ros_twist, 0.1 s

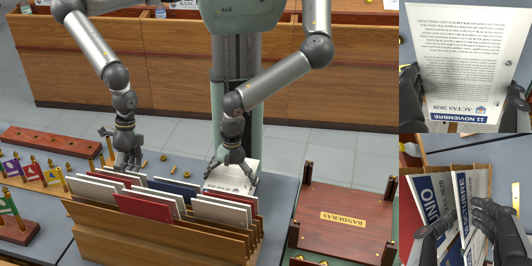R 521 -412 207, 28 -11 -95, -89 35 -31, 22, tips 0 -21 145, 23 19 146, 0 19 147, -23 19 146. L 466 -83 96, -1 -3 -100, 39 92 -3, 126, tips 0 83 141, 23 -82 142, 0 -81 142, -23 -81 142. Base. Camera 1560 -166 1165, -78 -1 -62, 4 100 -6

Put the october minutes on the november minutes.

right_twist: {linear: {x: 0.000, y: 0.000, z: 0.000}, angular: {x: 0.00, y: 0.00, z: 0.00}}
right_gripper: {position: 0.021}
right_thumb: {thumb_x: 0.000, thumb_y: 0.000, thumb_z: 0.000}
right_index: {index_x: 0.000, index_y: -0.009, index_z: 0.000}
right_middle: {middle_x: 0.000, middle_y: -0.021, middle_z: 0.000}
right_ring: {ring_x: 0.000, ring_y: -0.016, ring_z: 0.000}
left_twist: {linear: {x: -0.005, y: -0.002, z: -0.037}, angular: {x: 0.00, y: 0.00, z: 0.00}}
left_gripper: {position: 0.126}
left_thumb: {thumb_x: 0.000, thumb_y: 0.000, thumb_z: 0.000}
left_index: {index_x: 0.000, index_y: 0.000, index_z: 0.000}
left_middle: {middle_x: 0.000, middle_y: 0.000, middle_z: 0.000}
left_ring: {ring_x: 0.000, ring_y: 0.000, ring_z: 0.000}
cmd_vel: {linear: {x: 0.000, y: 0.000}, angular: {z: 0.00}}
